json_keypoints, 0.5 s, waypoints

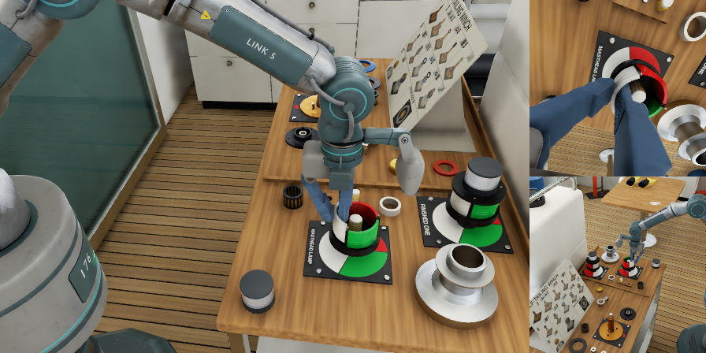R 664 -123 93, 1 0 -100, 94 -34 1, 7. Camera 473 -624 634, 10 76 -64, 98 -19 -7
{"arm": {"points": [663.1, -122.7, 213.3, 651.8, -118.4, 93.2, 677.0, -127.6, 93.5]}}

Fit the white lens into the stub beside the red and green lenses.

{"arm": {"points": [662.6, -122.5, 198.8, 654.9, -119.5, 78.7, 673.7, -126.4, 79.0]}}
